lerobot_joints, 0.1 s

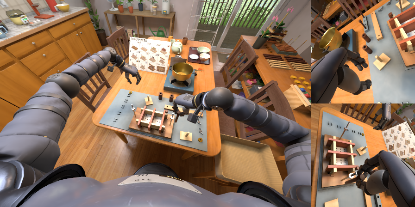R joints 51 48 -58 135 54 -75 29, 404 -88 256, 1 0 -100, 68 73 1, 9, tips 15 33 124, 24 57 125, 6 57 125, -10 43 56, -22 42 51. L joints 77 27 -81 40 117 -74 -79, 664 204 201, 0 1 -100, -9 100 1, 30, tips 15 -24 124, 24 -69 126, 7 -69 125, -10 -40 66, -22 -39 59. Torso joints 749. Base. Camera 124 6 702, 59 5 -81, 8 -100 0
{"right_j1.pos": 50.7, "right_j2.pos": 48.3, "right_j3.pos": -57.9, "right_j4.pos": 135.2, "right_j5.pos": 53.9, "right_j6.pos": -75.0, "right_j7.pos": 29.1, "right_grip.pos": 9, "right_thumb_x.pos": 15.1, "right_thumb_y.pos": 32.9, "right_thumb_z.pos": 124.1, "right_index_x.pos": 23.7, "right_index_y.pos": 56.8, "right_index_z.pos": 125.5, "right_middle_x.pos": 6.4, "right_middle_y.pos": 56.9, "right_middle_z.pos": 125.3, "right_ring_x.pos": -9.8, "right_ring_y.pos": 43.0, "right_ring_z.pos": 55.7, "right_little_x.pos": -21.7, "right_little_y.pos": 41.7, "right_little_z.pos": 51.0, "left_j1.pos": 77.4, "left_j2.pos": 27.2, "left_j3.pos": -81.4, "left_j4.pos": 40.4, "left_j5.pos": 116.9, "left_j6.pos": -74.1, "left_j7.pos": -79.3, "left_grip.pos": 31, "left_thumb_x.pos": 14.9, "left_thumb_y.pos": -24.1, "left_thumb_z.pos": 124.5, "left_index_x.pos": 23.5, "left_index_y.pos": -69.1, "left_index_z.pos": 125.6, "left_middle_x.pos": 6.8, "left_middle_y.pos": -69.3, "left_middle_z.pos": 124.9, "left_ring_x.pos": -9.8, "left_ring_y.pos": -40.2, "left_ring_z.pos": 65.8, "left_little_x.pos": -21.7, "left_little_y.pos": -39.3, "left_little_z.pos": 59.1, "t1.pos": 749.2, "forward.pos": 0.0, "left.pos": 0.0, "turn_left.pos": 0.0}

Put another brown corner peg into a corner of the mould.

{"right_j1.pos": 52.3, "right_j2.pos": 40.0, "right_j3.pos": -62.8, "right_j4.pos": 135.5, "right_j5.pos": 49.1, "right_j6.pos": -79.3, "right_j7.pos": 34.1, "right_grip.pos": 0, "right_thumb_x.pos": 16.5, "right_thumb_y.pos": 50.3, "right_thumb_z.pos": 117.9, "right_index_x.pos": 21.6, "right_index_y.pos": 46.8, "right_index_z.pos": 121.6, "right_middle_x.pos": 5.8, "right_middle_y.pos": 48.2, "right_middle_z.pos": 121.4, "right_ring_x.pos": -9.9, "right_ring_y.pos": 43.3, "right_ring_z.pos": 55.4, "right_little_x.pos": -21.3, "right_little_y.pos": 41.7, "right_little_z.pos": 51.0, "left_j1.pos": 77.4, "left_j2.pos": 27.2, "left_j3.pos": -81.3, "left_j4.pos": 40.5, "left_j5.pos": 116.9, "left_j6.pos": -74.1, "left_j7.pos": -79.2, "left_grip.pos": 31, "left_thumb_x.pos": 14.7, "left_thumb_y.pos": -24.2, "left_thumb_z.pos": 124.5, "left_index_x.pos": 24.0, "left_index_y.pos": -69.5, "left_index_z.pos": 125.5, "left_middle_x.pos": 6.8, "left_middle_y.pos": -69.4, "left_middle_z.pos": 124.9, "left_ring_x.pos": -9.8, "left_ring_y.pos": -40.4, "left_ring_z.pos": 65.7, "left_little_x.pos": -21.5, "left_little_y.pos": -39.3, "left_little_z.pos": 59.2, "t1.pos": 748.4, "forward.pos": 0.0, "left.pos": 0.0, "turn_left.pos": 0.0}
